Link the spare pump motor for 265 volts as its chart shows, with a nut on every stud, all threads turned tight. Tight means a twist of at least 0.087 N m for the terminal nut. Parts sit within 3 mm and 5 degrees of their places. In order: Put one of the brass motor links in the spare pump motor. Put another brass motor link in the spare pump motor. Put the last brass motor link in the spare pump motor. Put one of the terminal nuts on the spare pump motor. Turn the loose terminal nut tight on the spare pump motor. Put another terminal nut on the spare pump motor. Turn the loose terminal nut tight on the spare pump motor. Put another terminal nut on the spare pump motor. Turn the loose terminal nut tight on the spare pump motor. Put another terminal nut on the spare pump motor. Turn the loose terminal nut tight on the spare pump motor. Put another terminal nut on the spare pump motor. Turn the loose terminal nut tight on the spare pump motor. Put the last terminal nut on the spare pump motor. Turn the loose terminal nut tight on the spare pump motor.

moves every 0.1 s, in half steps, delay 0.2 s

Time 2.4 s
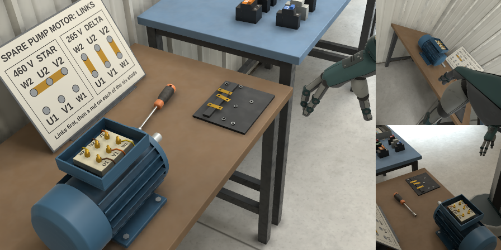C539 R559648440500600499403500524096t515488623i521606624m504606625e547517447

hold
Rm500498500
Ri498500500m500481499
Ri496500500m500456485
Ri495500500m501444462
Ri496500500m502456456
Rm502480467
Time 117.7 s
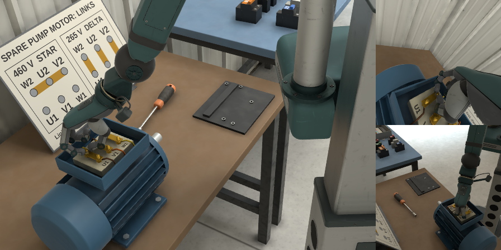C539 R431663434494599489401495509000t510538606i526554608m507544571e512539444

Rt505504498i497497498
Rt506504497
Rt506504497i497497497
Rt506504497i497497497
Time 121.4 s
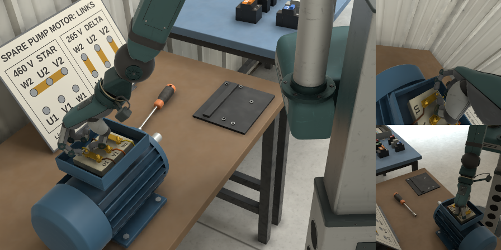C539 R430663434494599489401495509000t509536605i528557608m507544571e512539444

hold
Ri498497498
Rt505504498
hold
Rt505504498i498497498
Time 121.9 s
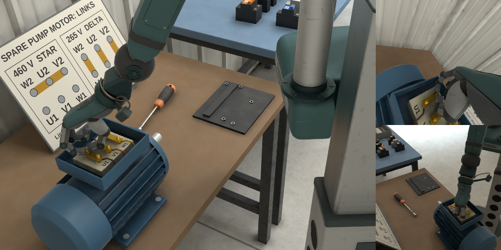C539 R430663434494599489401495509000t510537606i524554608m507544571e512539444

hold
Rt505504498
hold
Rt502500499i501501499
Rt500498499i502504500
hold
Rt498498499i502503500
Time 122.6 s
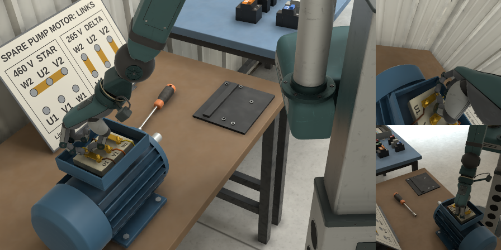C539 R430663434494599489401495509000t511537606i523555608m507544571e512539444

Rt498499500i503501500
R502498501t497500501i503499500
hold
Rt499502500i500497500
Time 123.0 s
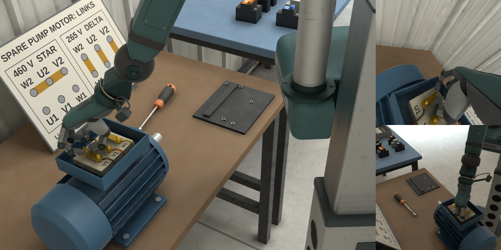C539 R430663434494599489401495509002t510535605i526559608m507544571e512539444

Rt502505499i497495499
R500500500t505507498i496493498
Rt506505499i496494498
hold
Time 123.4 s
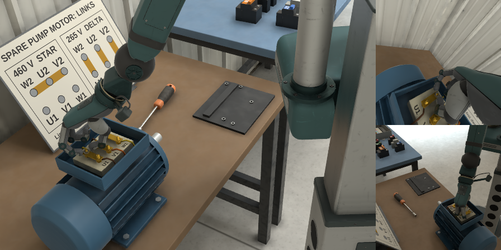C539 R431662434494599489401495509000t509536606i527556608m507544571e512539444

hold
Ri498497498
hold
hold
Ri498497498
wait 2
Rt504505498
Rt502502498i500499498
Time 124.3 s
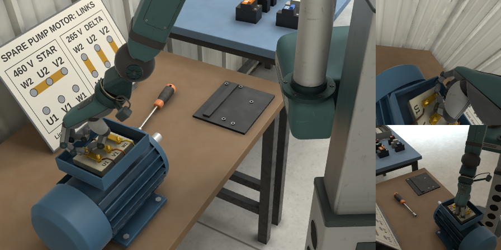C539 R431662434494599489401495509000t511537606i524555608m507544571e512539444

Rt499499499i502502499
Rt498498499i503504499
Rt500497500i502504501
Rt503497500i498504501
Rt507497500i495504500
Rt507498500i493503500
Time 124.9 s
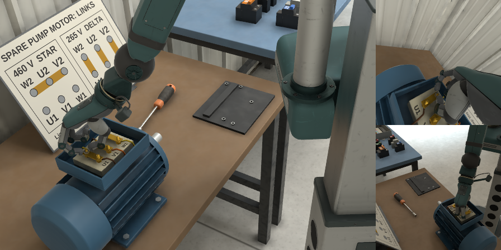C539 R430662434494599489401495509000t510536605i527558607m507544571e512539444

Rt499500500i501500500
Rt501499501i498501500m500499502
Rt502498501i498501500m500499503
hold
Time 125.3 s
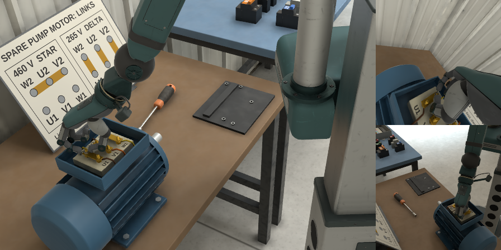C539 R430662434494599489401495509005t516533605i521561608m507544571e512539444

hold
R501502503i498500500
R501502503498502499500
hold
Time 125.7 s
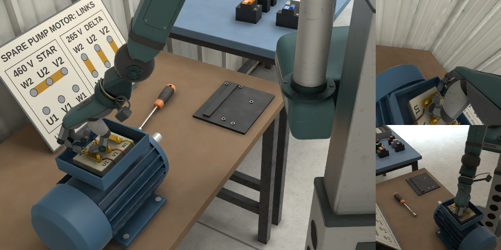C539 R430662434494599489401495509006t518532606i519562608m507543574e512539444

R500500500500500500500
hold
Rt499502500i500497500
Rt500505500i501495500
Ri501495500
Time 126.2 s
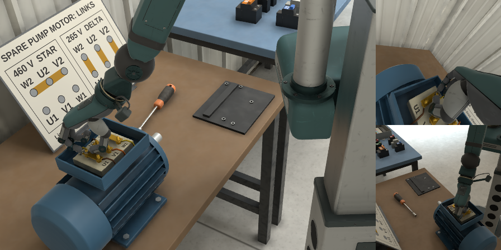C539 R430663435494599489401496510006t518532606i518562608m507543574e512540444

Ri501495500
Rt500497500i500495500
Rt500498499i500499499
Rt500501498i500497497m500500498
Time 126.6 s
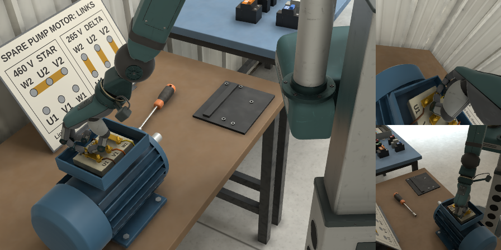C539 R431663435494599489401496510000t518535607i519557608m507543574e512540444

Rm500500497
Rt500503499i500497498
Ri501496498m500500497
Rt501504499i501495498m500500497
Rm500500497
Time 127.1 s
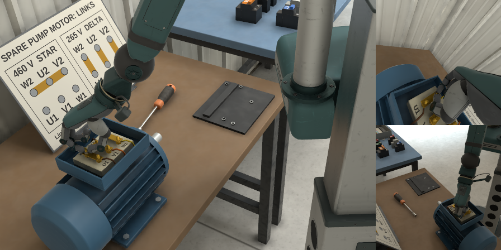C539 R430663435494599489401496510000t518535606i519556607m507543571e512540444

Rt500505498i501494497m500500497
Rt500506498i501493497m500500497
Rt500506497i501492496
Rt501507497m500501498
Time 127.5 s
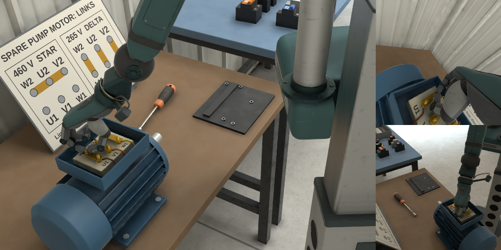C539 R430663435494599489401496510000t518535606i519556608m507544568e512539444

hold
Rt501508496i502491495m500501498
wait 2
Rt501507497i501494497m500500501
Rt500500499i500502499m500500503
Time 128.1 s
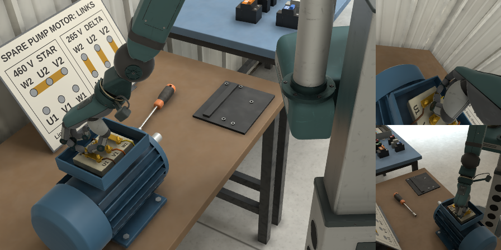C539 R430663435494599489401496510001t518535606i519556608m507545564e512539444

Rt500498500i500505500
Rt497498500i503504500m500500503
Rt494498501i506502501m500500503
Rt491500500i508498500
Rt492501500i507497500m500500502
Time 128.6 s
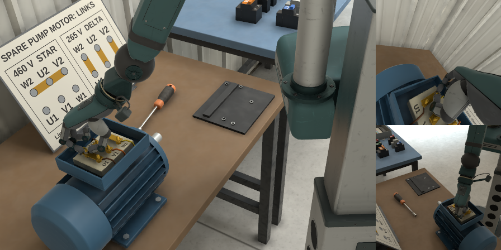C539 R431663435495599489401496510003t517534606i520560608m507545567e512540444

Rt496504499i502494499
Rt503508498i497491497m500500501
Rt507511497i494489496m500500501
Rt508508498i494491496
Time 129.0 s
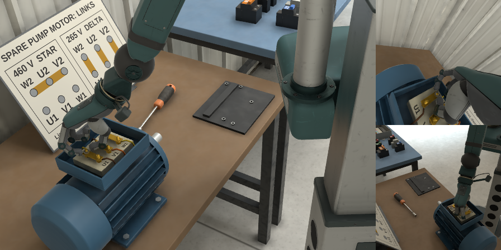C539 R430663435495599489401496510001t509535606i528557608m507545570e512540444

Rm500500501
Rt508507497i496492495
Rt508508495i499492494
Rt508508495
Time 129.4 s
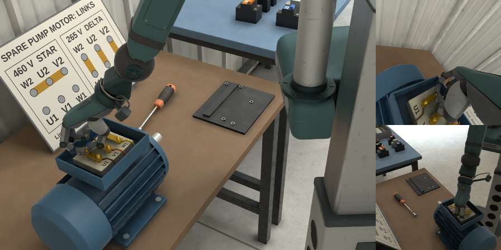C539 R430662435494599489401495510000t510537607i522555610m507545571e512539444

Ri498491494m500500501
Rt508509495
Rt508509494
Rt508510494
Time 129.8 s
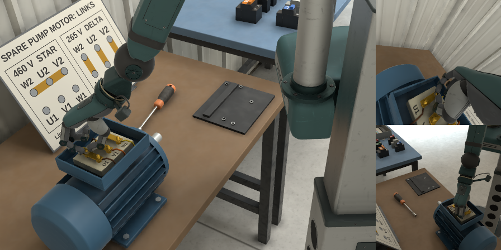C539 R430663435494599489401495510000t513536607i521556609m507545571e512539444

Rt505499499i497500499
Rt505498499i497503499
Rt504497499i497505499
Rt500497500i501504500
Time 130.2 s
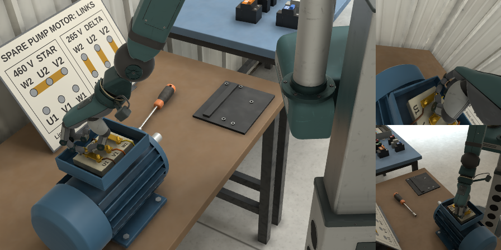C539 R430663435494599489401495510000t516535606i520556609m507545572e512539444

Rt495499500i505502500
Rt491501500i508499500
Rt490502500i508497499
Rt494503500i505495499
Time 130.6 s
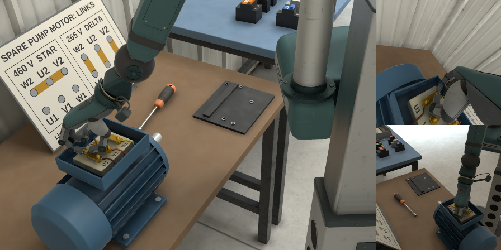C539 R431663435495599489401496510005t516533606i521560608m507545572e512540444

Rt500506499i499493498
Rt506510497i495490496
Rt508511496i494489495
Rt508507498i496492497
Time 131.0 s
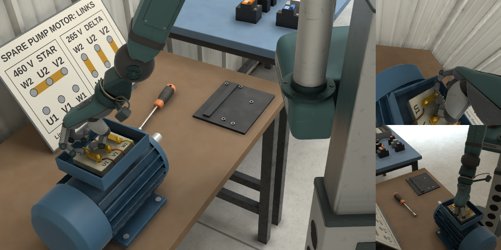C539 R430663435494599489401496510000t509537605i526554607m507545572e512540444

Ri495492496
Rt508507496i495492495
hold
Rt508508494i497492494
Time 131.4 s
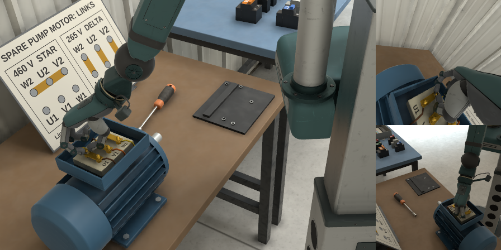C539 R430662435494599489401495510000t512537607i524554609m507545572e512539444

Rt507509494i495492494
Rt507509494
Ri499491494
Rt506510494
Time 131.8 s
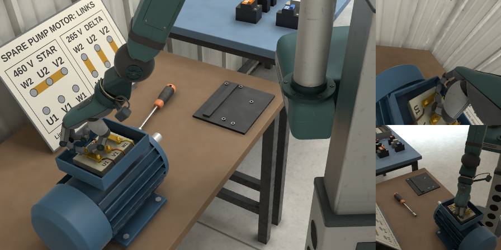C539 R430663434494599489401495510000t515536607i519556609m507545572e512539444

Rt503507496i502493495
Rt501501498i499500498
Rt501497499i498505499
hold
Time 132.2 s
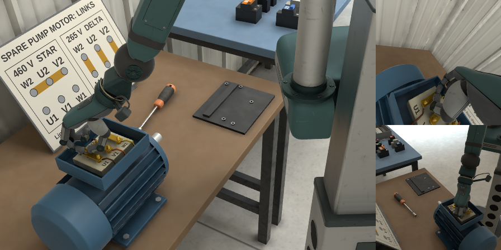C539 R430663435494599489401496510000t518535606i520556609m507545572e512539444

hold
Rt500499501
hold
Rt500500499
Rt499499500i500501500m500499501
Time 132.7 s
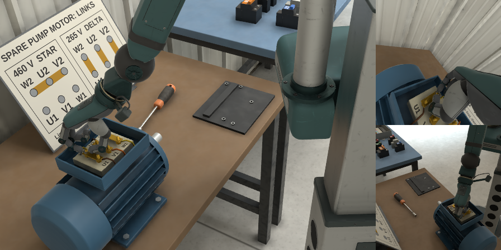C539 R430663435494599489401496510005t518533605i518561608m507544573e512540444

hold
Ri500501500m499500501
R500494500m499500501
R500484500
R504470502t500499501
R510454507
R522450522501504498500t499498501i499502500
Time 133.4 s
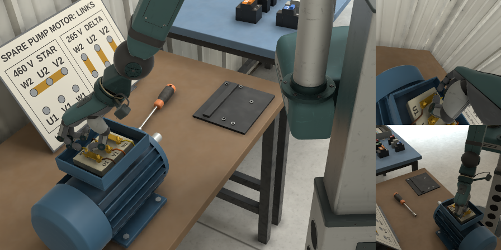C539 R430661435494599489401496510006t518532606i518562608m506544574e513539444

R544458546501506498500
R562474564503508499500t500498500
R570488570503510499500i500501500
R571498573504512497500
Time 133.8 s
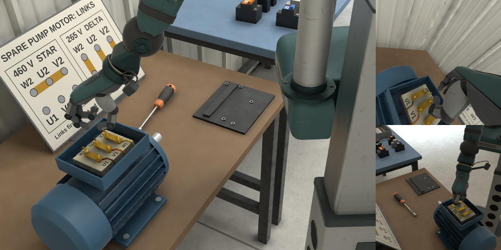C539 R437651442494599490401496513009t517530607i518564608m506544574e520530446

R570502575504514497500
R572504576504514497500
R572508576504514497500
R572512576504516497500
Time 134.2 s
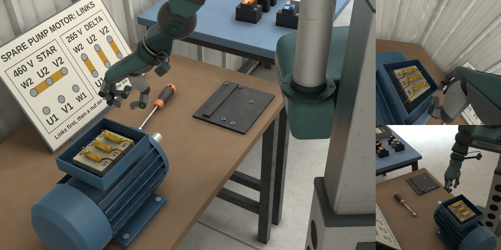C539 R453651457494600492403496522010t518529607i518564608m506544574e527523453

R571518578502516496500
R569520577504518497500
R570524575504518497500
R570528575502518496500
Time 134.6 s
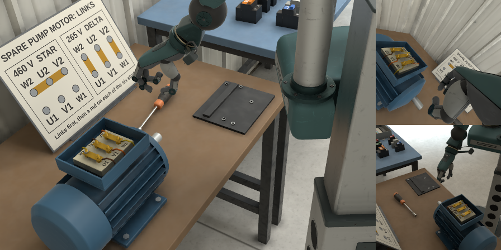C539 R469654473495600495406497534010t518529607i518564608m506544574e532521460

R570532575502520496500
R568536574504520497500
R567540571504520497500
R567542571502520496500
